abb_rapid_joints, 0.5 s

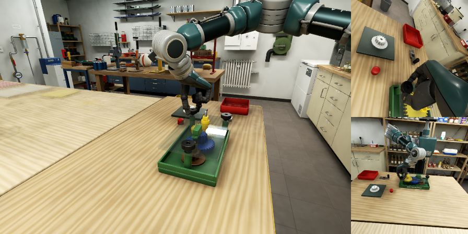R joints 111 29 -122 83 102 -108 163, 545 -209 90, 0 0 -100, -47 -88 0, 13, tips 15 28 124, 15 68 125, 7 43 71, -10 40 63, -21 39 57. Torso joints 655. Base. Camera 384 331 290, 35 -86 -37, -93 -38 -1
MoveAbsJ [111.4,28.8,-122.0,83.1,101.7,-107.8,163.3], vmax, fine, tool0;
g_MoveTo 12.8;
Set_thumb [15.1,27.9,124.0];
Set_index [14.6,68.2,124.7];
Set_middle [6.6,43.3,71.2];
Set_ring [-9.6,40.0,63.2];
Set_little [-20.8,39.2,57.1];
Set_torso [654.6];
Set_base [0.0,0.0,0.0];

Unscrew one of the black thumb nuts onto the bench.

MoveAbsJ [118.7,42.6,-124.6,110.5,71.4,-86.1,118.7], vmax, fine, tool0;
g_MoveTo 0.0;
Set_thumb [15.5,36.5,121.9];
Set_index [16.5,59.5,123.1];
Set_middle [6.7,43.4,65.3];
Set_ring [-9.4,39.9,58.1];
Set_little [-20.6,39.2,53.5];
Set_base [0.1,0.0,0.0];
